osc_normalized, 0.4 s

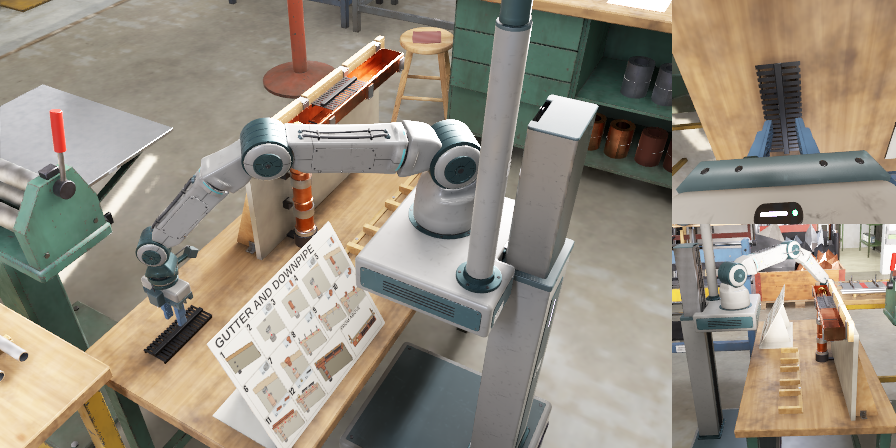R 565 393 68, 0 0 -100, -100 2 0, 32. Base. Camera -349 1075 1211, 42 -65 -64, -85 -52 -4

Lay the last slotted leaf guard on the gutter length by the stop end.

[0.000, 0.002, -0.028, 0.000, 0.000, 0.000, 0.42, 0.000, 0.000, 0.000]
